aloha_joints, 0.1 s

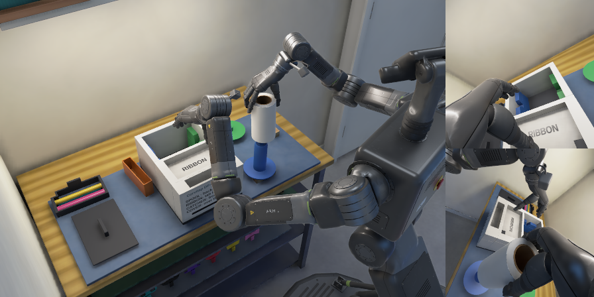R joints 69 15 -39 97 66 -98 2, 476 -13 332, 0 0 -100, 50 87 0, 83, tips 14 -2 125, 21 100 126, 4 93 126, -12 91 122, -27 92 108. L joints 57 24 -27 95 30 -94 27, 593 193 281, 10 -4 -99, -99 3 -11, 96, tips 15 12 123, 21 -106 124, 4 -106 125, -13 -107 122, -28 -104 102. Torso joints 360. Base. Camera -230 920 1222, 51 -53 -68, -73 -69 -1
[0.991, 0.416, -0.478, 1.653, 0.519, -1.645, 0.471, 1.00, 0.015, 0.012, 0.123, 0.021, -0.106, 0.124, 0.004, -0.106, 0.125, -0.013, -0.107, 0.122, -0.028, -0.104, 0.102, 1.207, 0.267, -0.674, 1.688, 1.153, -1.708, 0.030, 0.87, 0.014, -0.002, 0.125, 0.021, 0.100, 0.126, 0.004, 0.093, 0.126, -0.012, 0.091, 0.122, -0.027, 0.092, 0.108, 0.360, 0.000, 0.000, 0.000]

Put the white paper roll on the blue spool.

[0.991, 0.417, -0.478, 1.653, 0.519, -1.645, 0.471, 1.00, 0.015, 0.012, 0.123, 0.021, -0.106, 0.124, 0.004, -0.106, 0.125, -0.013, -0.107, 0.122, -0.028, -0.104, 0.102, 1.205, 0.268, -0.673, 1.691, 1.152, -1.705, 0.029, 0.72, 0.016, 0.033, 0.126, 0.019, 0.078, 0.129, 0.005, 0.075, 0.123, -0.012, 0.091, 0.122, -0.027, 0.092, 0.108, 0.360, 0.000, 0.000, 0.000]
